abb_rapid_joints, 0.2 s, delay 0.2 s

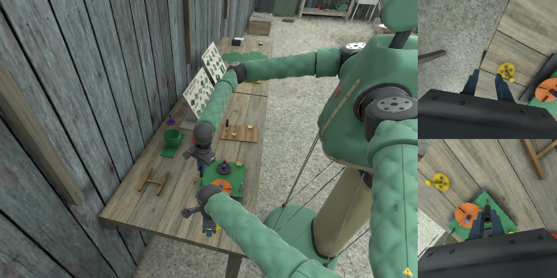R joints 76 7 -93 94 74 -83 22, 669 236 165, 2 5 -100, 91 -42 0, 16. L joints 68 80 -93 120 74 -71 54, 571 479 121, 0 -1 -100, 19 -98 1, 36. Torso joints 811. Base. Camera 484 890 944, 17 -73 -66, -97 -24 2
T_ROB_R: MoveAbsJ [75.7,7.3,-93.3,93.6,73.9,-82.8,22.0], vmax, fine, tool0;
T_ROB_R: g_MoveTo 16.2;
T_ROB_L: MoveAbsJ [67.9,79.7,-92.6,119.7,73.6,-70.5,53.7], vmax, fine, tool0;
T_ROB_L: g_MoveTo 36.1;
Set_torso [810.5];
Set_base [0.0,0.0,0.0];

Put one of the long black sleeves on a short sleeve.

T_ROB_R: MoveAbsJ [74.8,7.3,-93.8,93.1,73.0,-82.1,21.8], vmax, fine, tool0;
T_ROB_R: g_MoveTo 0.0;
